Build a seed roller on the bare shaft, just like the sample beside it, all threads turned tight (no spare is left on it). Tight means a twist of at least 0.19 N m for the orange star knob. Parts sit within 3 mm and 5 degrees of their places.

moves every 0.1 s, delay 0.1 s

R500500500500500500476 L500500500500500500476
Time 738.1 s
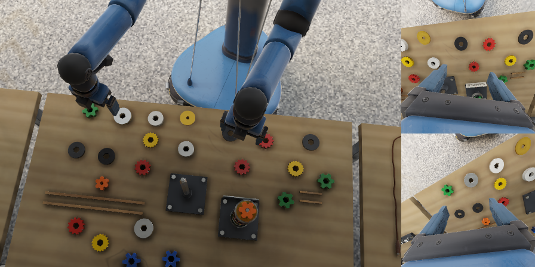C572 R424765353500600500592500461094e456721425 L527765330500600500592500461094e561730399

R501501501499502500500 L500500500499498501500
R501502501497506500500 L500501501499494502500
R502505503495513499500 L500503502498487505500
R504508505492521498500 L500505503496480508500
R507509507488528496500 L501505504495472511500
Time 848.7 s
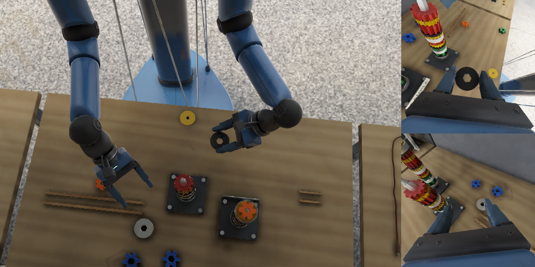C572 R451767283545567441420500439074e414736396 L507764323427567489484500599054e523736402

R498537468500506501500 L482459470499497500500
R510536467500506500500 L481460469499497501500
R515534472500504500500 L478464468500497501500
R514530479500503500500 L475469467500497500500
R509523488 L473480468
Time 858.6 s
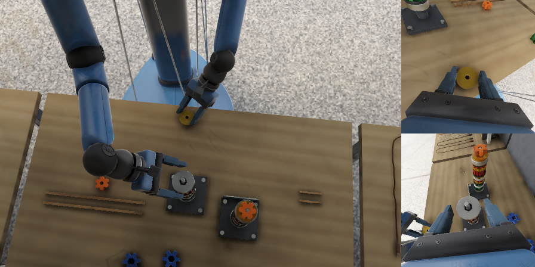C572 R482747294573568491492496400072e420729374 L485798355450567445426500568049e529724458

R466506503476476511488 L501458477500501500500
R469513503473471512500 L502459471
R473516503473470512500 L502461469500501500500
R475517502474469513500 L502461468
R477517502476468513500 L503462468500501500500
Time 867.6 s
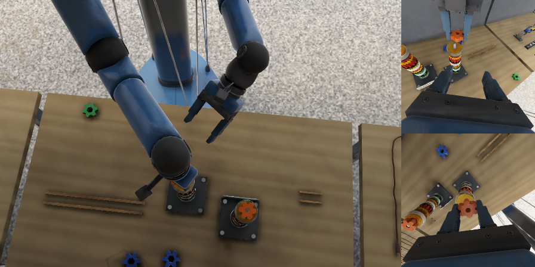C572 R485740293499600501420499559039e444701359 L496737323445562444429500570069e516722432

R505501500
hold
R500499500
hold
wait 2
R499502500
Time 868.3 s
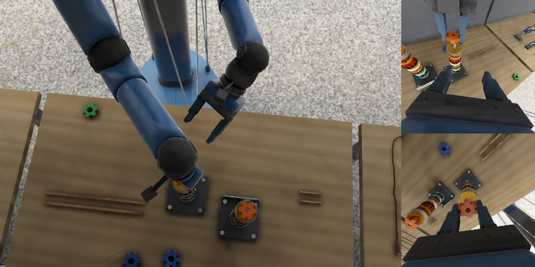C572 R486740293499600500420499559039e445700358 L496737323445562444429500570069e516722432

R499505501
R499506501
R500504500
R500504500
R500504500
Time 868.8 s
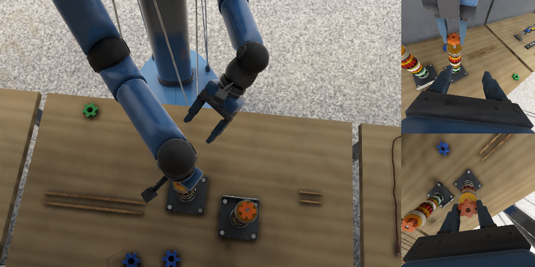C572 R486743293499600501420499559039e445701359 L496737323445562444429500570069e516722432

R500506500
R500506500
R500505500
R500505500
R500504500
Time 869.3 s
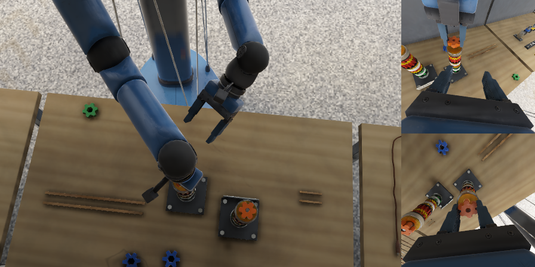C572 R486746293500600500420500559039e444701359 L496737324445562444429500570069e516722432

R500503499
hold
hold
R500502500499522500500
R500501500499545500500
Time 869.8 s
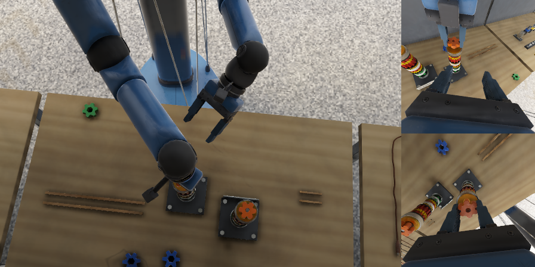C572 R486746293500600500428500570039e444701359 L496737324445562444429500570069e516722432

R500501500500553500500
R500500500499554500500
R500500500499554500500
R500500501499554500500
R500500501499553500500
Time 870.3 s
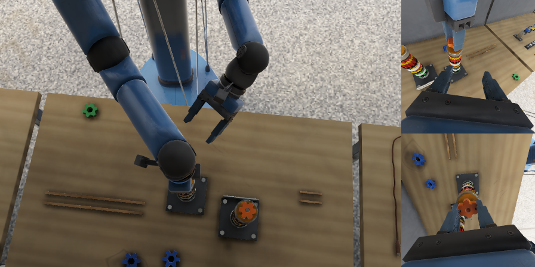C572 R486746293500600500531500595039e444702359 L496737323445562444429500570069e516722432

R500500501499553500500
R500500501500553501500
R500500501500554501500
R500500501500554501500
R500500501500553501500
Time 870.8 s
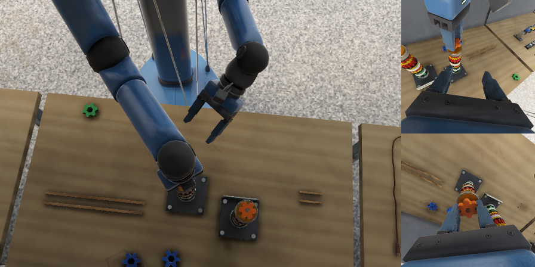C572 R486746293500600500597500523039e444702359 L496737323445562444429500570069e516722432

R500500501500553501500
R500500501500553501500
R500500501500553501500
R500500501500554501500
R500500501500553501500
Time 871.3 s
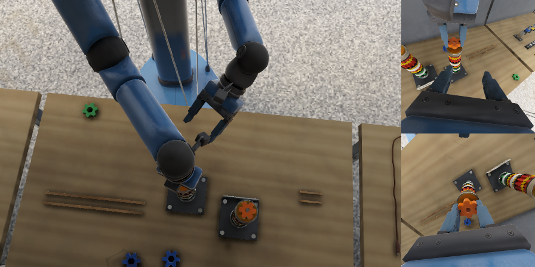C572 R486746293500600500571500429039e444702360 L496737323445562444429500570069e516722432

R500500501500553500500
R501500501500553500500
R501500501500554500500
R501500501500554500500
R501500501500553500500
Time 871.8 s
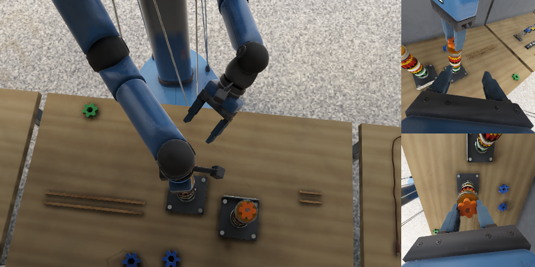C572 R486746293500600500476500403039e444702360 L496737323445562444429500570069e516722432

R501500501500553500500
R501500501500549500500
R501500500500531500500
R501500500500511500500
hold
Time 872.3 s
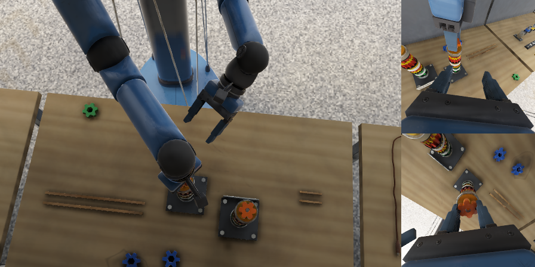C572 R486746293500600500427500432039e444702360 L496737323445562444429500570069e516722432

hold
R500500500500500500522
hold
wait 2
R500500500
hold
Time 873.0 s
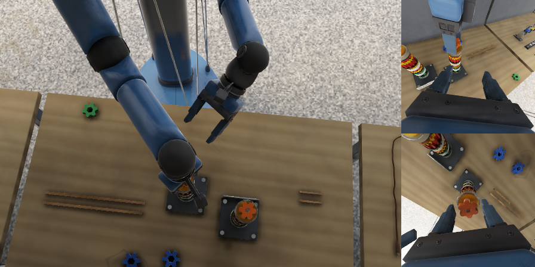C572 R486746293500600500427500432061e444702360 L496737323445562444429500570069e516722432

R500500500500496500500
R500500500500476500500
R500499500500455500500
R500499500501446500500
R500500500501444500500
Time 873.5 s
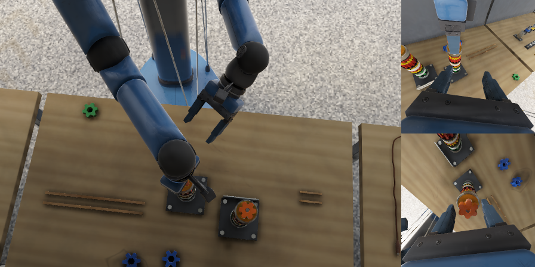C572 R486746293499600500475500403061e444702360 L496737323445562444429500570069e516722432

R500500500500444500500
R500500501500445500500
R500500501500444500500
R500500500500444500500
R500500500500444500500
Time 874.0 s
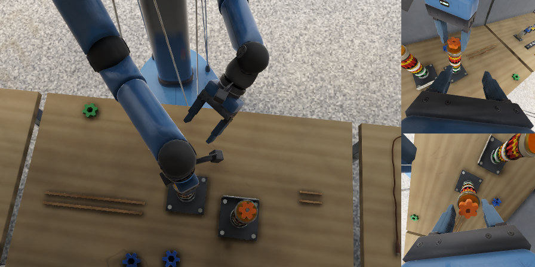C572 R486746293500600500566500425061e444702360 L496737323445562444429500570069e516722432

R500499500501444500500
R500499500501444500500
R500500500500444500500
R500500500500444500500
R500500501500445500500
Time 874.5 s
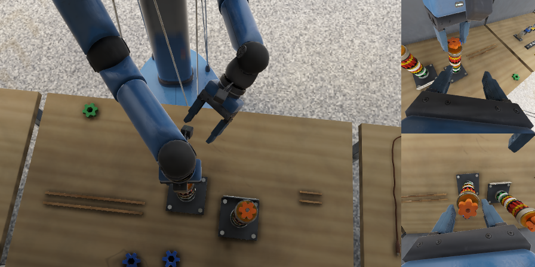C572 R486746293500600500598500522061e444702360 L496737323445562444429500570069e516722432

R500500500500445500500
R500500500500444500500
R500499500500444500500
R500499500500444500500
R500500500500444500500
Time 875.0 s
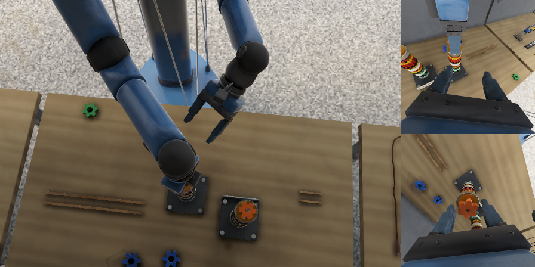C572 R486746293500600500528500596061e444702360 L496737323445562444429500570069e516722432

R500500500500444500500
R500500501500444500500
R500499501500445500500
R500500500500445500500
R500500500500447500500
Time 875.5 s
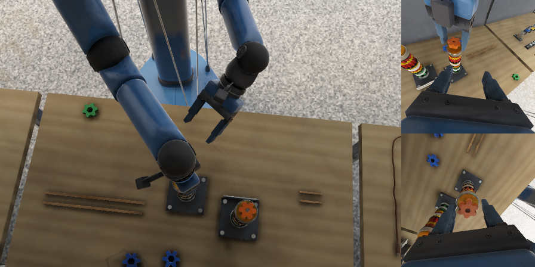C572 R486746293500600500430500571061e444702360 L496737323445562444429500570069e516722432

R499500500500462500500
R500499500500479500460
R500499500500491500460
R500500500500498500460
hold
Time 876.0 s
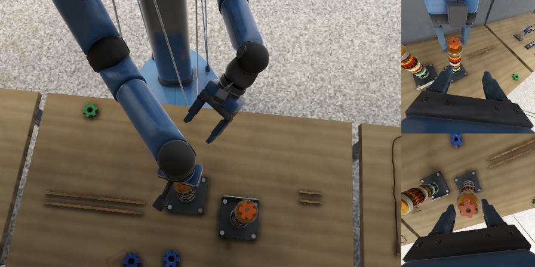C572 R486746293500600500404500528056e444702360 L496737323445562444429500570069e516722432

R500500501500500500460
R500499500500500500490
R500499500500504500490
R500500500500524500490
R500500500500546500500
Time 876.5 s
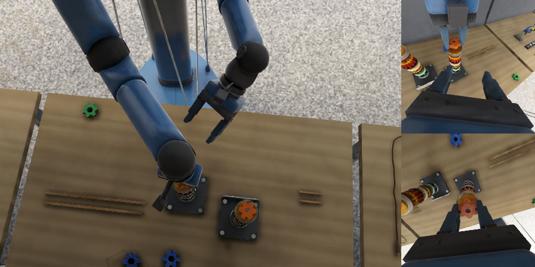C572 R486746293500600500407500536039e444702360 L496737323445562444429500570069e516722432

R500500500500556500500
R500500500500557500500
R500500500500557500500
R500500501500557501500
R500500501500557501500
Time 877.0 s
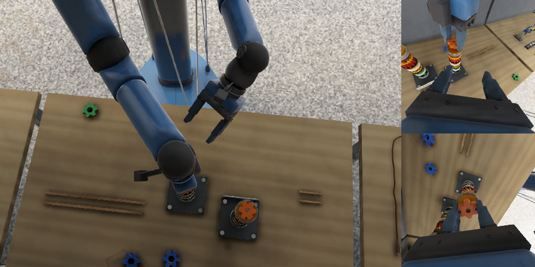C572 R486746293500600500495500600039e444702360 L496737323445562444429500570069e516722432

R500500501500557500500
R500500501500557500500
R500500501500557501500
R500500501500557500500
R500500501500557500500
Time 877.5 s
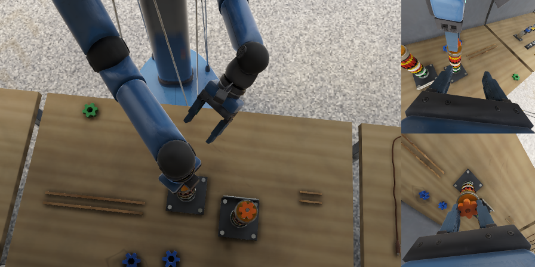C572 R486746293500600500580500559039e444702360 L496737323445562444429500570069e516722432

R500500501500557501500
R500500501500557500500
R500500501500557500500
R500500501500558500500
R500500501500557500500
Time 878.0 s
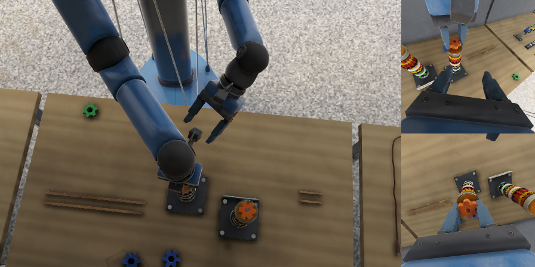C572 R486746293500600500584500446039e444702360 L496737323445562444429500570069e516722432

R500500501500557500500
R500500501500557500500
R500500501500557500500
R500500501500557500500
R500500501500557500500
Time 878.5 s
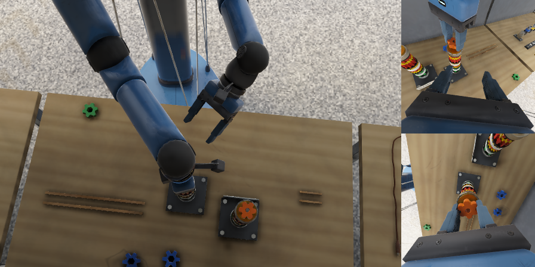C572 R486747293500600500492500400039e444702360 L496737323445562444429500570069e516722432

R500500501500557500500
R500500501500554500500
R500499501500533500500
R500499500500511500500
hold
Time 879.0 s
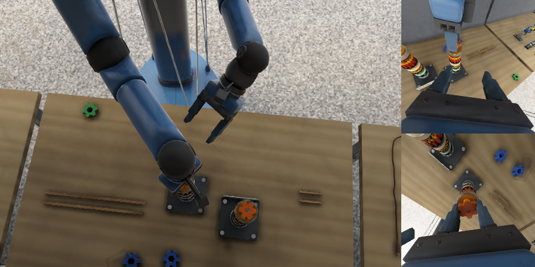C572 R486747293500600500427500431039e444702360 L496737323445562444429500570069e516722432

hold
R500499500500500500522
hold
hold
R500500501
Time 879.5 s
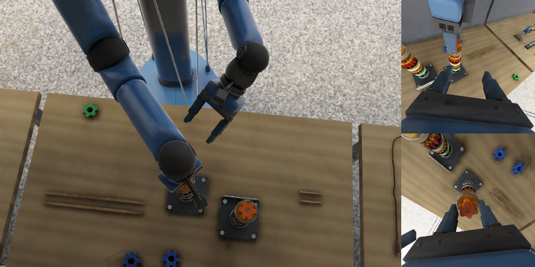C572 R486746293500600500427500431061e444702360 L496737323445562444429500570069e516722432

R500500501500496500500
R500500500500476500500
R500500500500455500500
R500500500500446500500
R500500500500445500500
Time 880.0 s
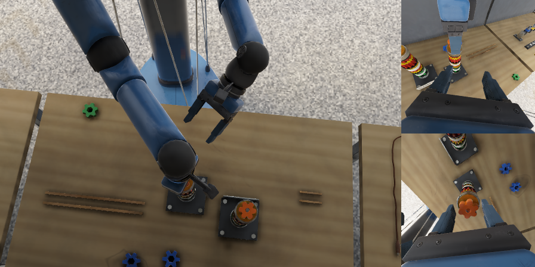C572 R486747293500600500476500403061e444702360 L496737323445562444429500570069e516722432

R500499500500445500500
R500499500500444500500
R500500500500443500500
R500500500501444500500
R500500501501445500500
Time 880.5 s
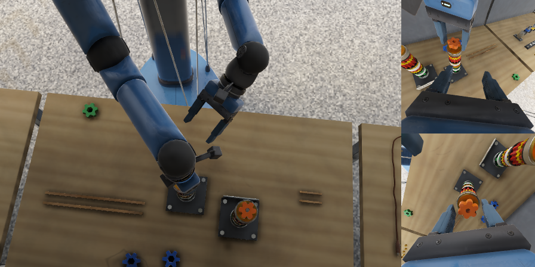C572 R486747293500600500573500432061e444702360 L496737323445562444429500570069e516722432

R500499500500444500500
R500500500500444500500
R500500500500444500500
R500500501500444500500
R500500501500444500500
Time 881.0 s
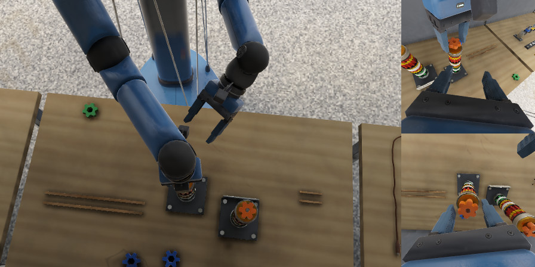C572 R486747293500600500595500531061e444702360 L496737323445562444429500570069e516722432

R500500500500444500500
R500499500500444500500
R500499500500444500500
R500500500500444500500
R500500500500445500500
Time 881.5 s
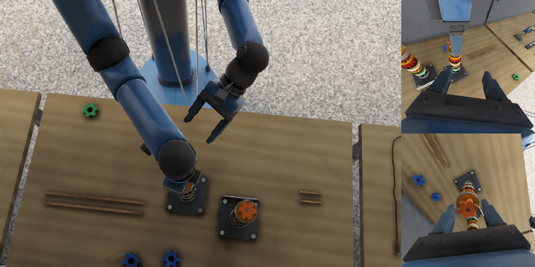C572 R486747293500600500518500598061e444702360 L496737323445562444429500570069e516722432

R500500500500444500500
R500499500500444500500
R499499500500444500500
R499500500500444500500
R500500501500447500500
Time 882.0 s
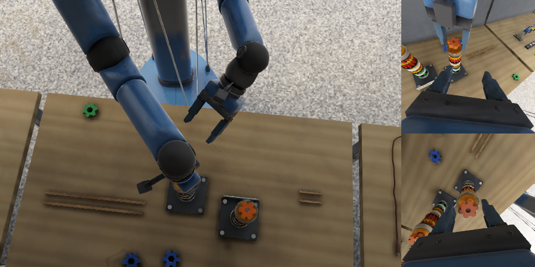C572 R486747293500600500422500563061e444702360 L496737323445562444429500570069e516722432

R500500501500463500500
R500500500500480500460
R500500500500491500460
R500499500500497500460
hold
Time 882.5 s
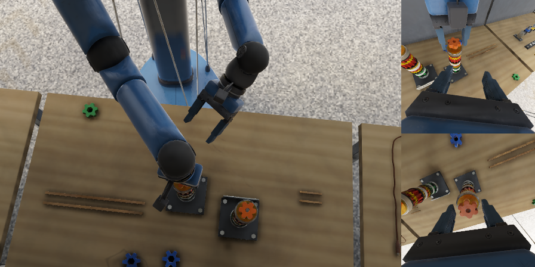C572 R486747293500600500404500528046e444702360 L496737323445562444429500570069e516722432

R500500500500501500460
R500500500500501500460
R500500500500504500500
R500500500500524500500
R500500500500546500500
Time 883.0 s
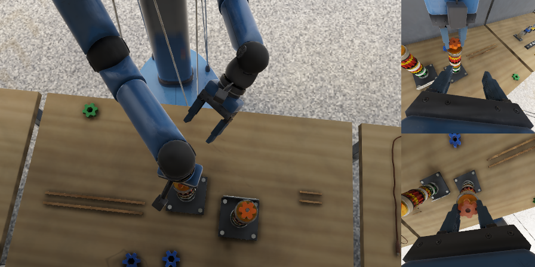C572 R486747293500600500415500552039e444702360 L496737323445562444429500570069e516722432

R500500500500555500500
R500500500500557500500
R500500500500557500500
R500500500500557501500
R500500500500557501500
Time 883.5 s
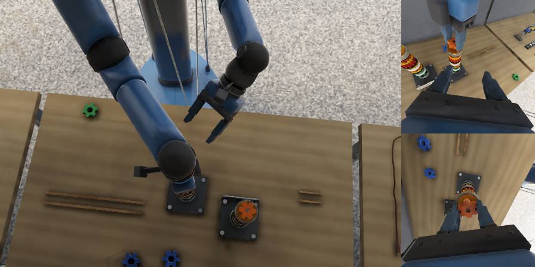C572 R486747293500600500507500600039e444702360 L496737323445562444429500570069e516722432

R500500501500557500500
R500500501500557500500
R500500501500557501500
R500500501500557500500
R500500501500557500500
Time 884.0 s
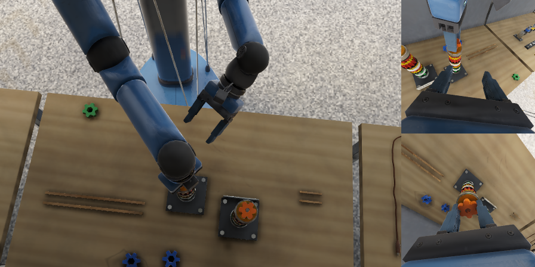C572 R486747293500600500587500550039e444702360 L496737323445562444429500570069e516722432

R500500501500557501500
R500500501500557500500
R500500501500557500500
R500500501500557500500
R500500501500557500500
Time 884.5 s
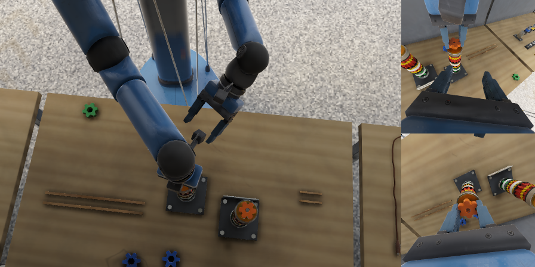C572 R486747293500600500584500446039e444702360 L496737323445562444429500570069e516722432

R500500501500557500500
R501500501500557500500
R501500501500557500500
R501500501500557500500
R501500501500557500500
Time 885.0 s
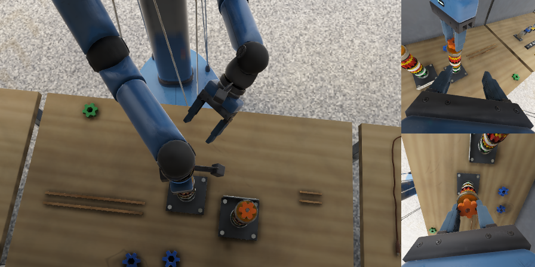C572 R486747293500600500492500400039e444702360 L496737323445562444429500570069e516722432

R501500501500557500500
R501500501500553500500
R501500500500533500500
R501500500500512500500
hold
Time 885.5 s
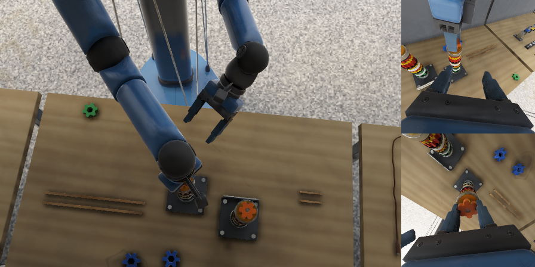C572 R486747293500600500427500432039e444702360 L496737323445562444429500570069e516722432

hold
R501500500500499500522
hold
hold
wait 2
R500499500
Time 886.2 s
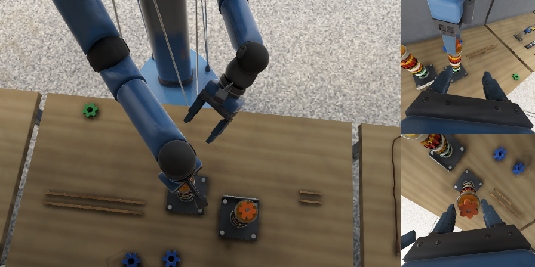C572 R486747293500600500427500431061e444702360 L496737323445562444429500570069e516722432

R499499500500496500500
R499500500500476500500
R499500500500455500500
R500500501500446500500
R500499500500445500500
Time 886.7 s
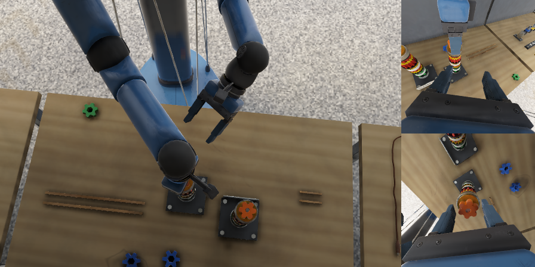C572 R486747293500600500486500401061e444702360 L496737323445562444429500570069e516722432

R500499500500444500500
R500500500501444500500
R500500500501444500500
R500499500500444500500
R500500500500444500500
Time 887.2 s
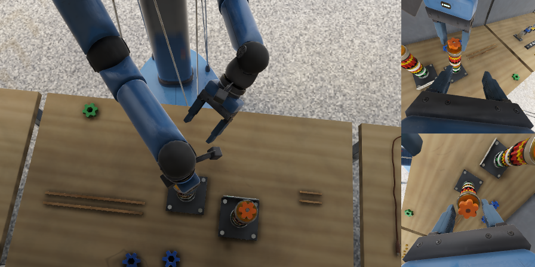C572 R486747293500600500580500440061e444702360 L496737323445562444429500570069e516722432

R500500501500444500500
R500499500500444500500
R500500500500445500500
R500500500500444500500
R500500500501444500500
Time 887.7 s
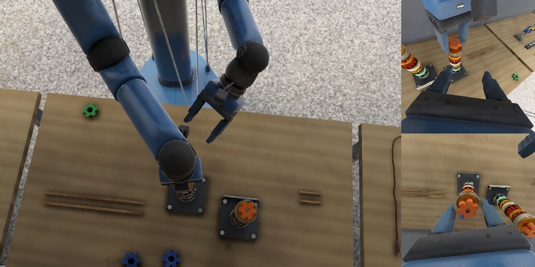C572 R486747293500600500595500532061e444702360 L496737323445562444429500570069e516722432

R500500500501444500500
R500500500500444500500
R500500501500444500500
R500499501500444500500
R500499500500444500500
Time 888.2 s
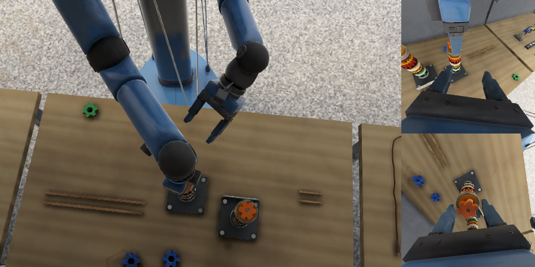C572 R486747293500600500518500598061e444702360 L496737323445562444429500570069e516722432

R500500500500445500500
R500500500500444500500
R500500500500444500500
R500500500500444500500
R500499500500447500500
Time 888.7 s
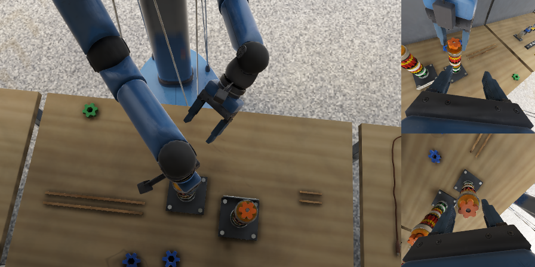C572 R486747293500600500422500563061e444702360 L496737323445562444429500570069e516722432

R500499501500462500500
R500500501500480500460
R499500500500492500460
R499500500500498500460
R500500500
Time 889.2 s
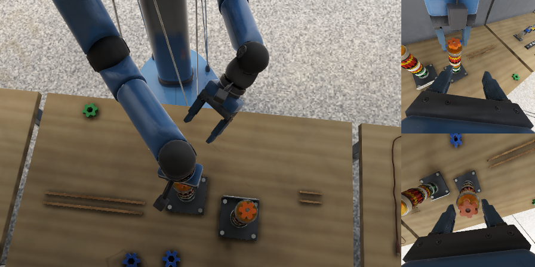C572 R486747293500600500404500529061e444702360 L496737323445562444429500570069e516722432

hold
R500499500500500500460
R500499500500500500490
R500499500500500500490
R500499500500504500490
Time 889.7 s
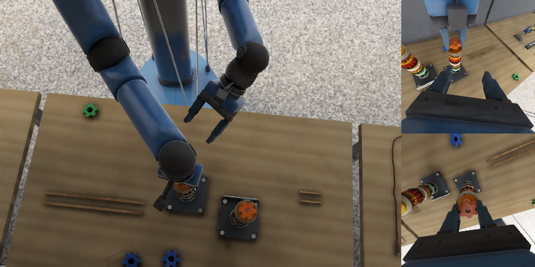C572 R486747293499600500405499530039e444702360 L496737323445562444429500570069e516722432

R500499500500524500500
R500499500500546500500
R500499500500555500500
R500499500500556500500
R500499500500557500500
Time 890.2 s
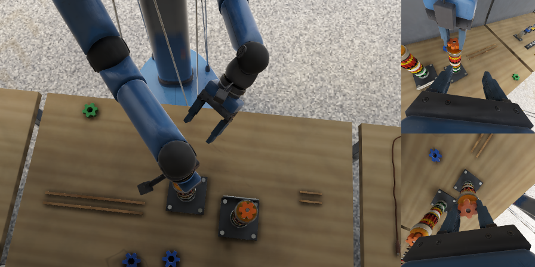C572 R486747293500600500453499588039e444702360 L496737323445562444429500570069e516722432

R500499500499558500500
R500499500499557500500
R500499501500557500500
R500499501500557500500
R500499501499557500500
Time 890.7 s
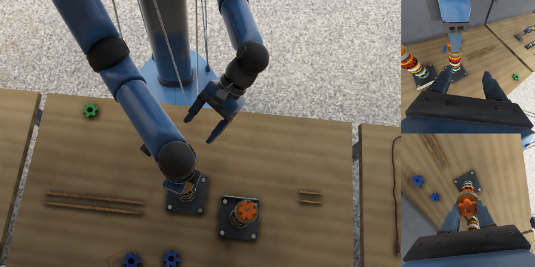C572 R486747293500600500566500575039e444702360 L496737323445562444429500570069e516722432

R500499501500557501500
R500499501500557501500
R500499501500558501500
R500499501500557501500
R500499501500557501500
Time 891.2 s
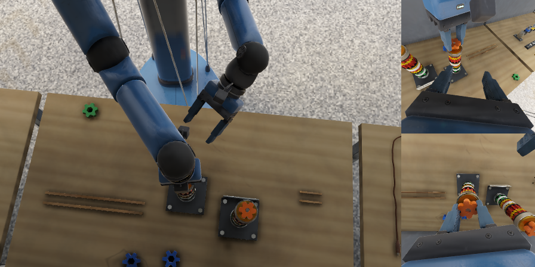C572 R486747293500600500597500477039e444702360 L496737323445562444429500570069e516722432

R500499501500557501500
R500499501500557501500
R500499501500557501500
R500499501500557501500
R501499501500557501500
